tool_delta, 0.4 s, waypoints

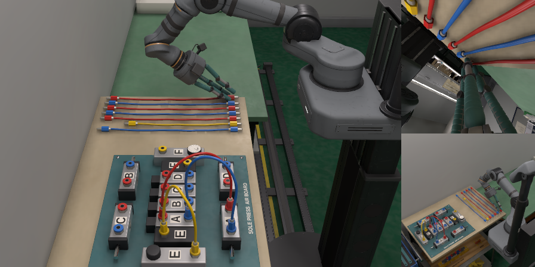R 101 830 1372, 79 62 4, -62 79 -3, 19. Base. Camera 853, 0 59 81, 100 -1 0

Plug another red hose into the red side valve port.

R507475476500501501481 B500500500
